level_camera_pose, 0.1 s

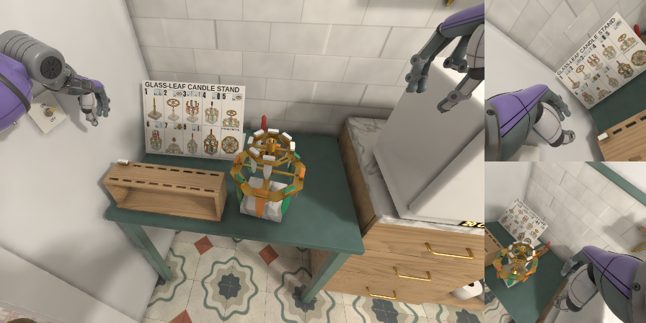R 279 157 299, 0 100 0, -10 0 99, 41, tips 15 19 124, 23 75 125, 7 75 126, -10 40 66. L -393 337 508, -21 98 2, -2 1 -100, 27, tips 15 -26 124, 24 -68 125, 6 -68 126, -10 -41 66. Base. Camera 1399, 0 71 70, 100 0 0
R570539325500600500490500599041t500500500i500500500m500500500r500500500 L402584377479598502498501400027t500500500i500500500m500500500r500500500 B500500500

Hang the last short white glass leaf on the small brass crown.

Rt500499500 L402597377478597503492501400027i500501500
